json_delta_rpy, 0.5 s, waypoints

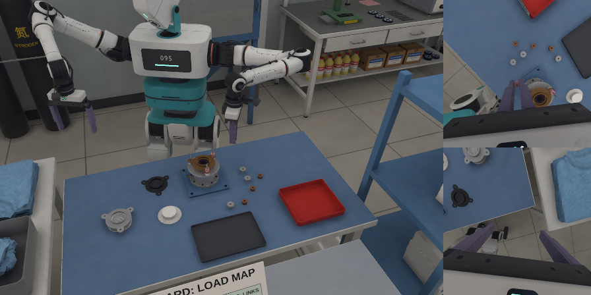R 395 -321 226, 0 0 -100, 0 -100 0, 128. L 331 298 181, 0 -1 -100, 100 -8 0, 14. Base. Camera 1463 395 1068, -77 -10 -63, -13 99 0

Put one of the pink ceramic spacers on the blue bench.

{"right": {"position": {"x": -0.1, "y": -0.2, "z": -0.1}, "rotation": {"roll": -0.1, "pitch": 0.0, "yaw": 0.0}}, "left": {"position": {"x": -41.4, "y": 110.0, "z": -14.0}, "rotation": {"roll": 0.5, "pitch": 0.1, "yaw": -0.3}, "grip": 0.00}}
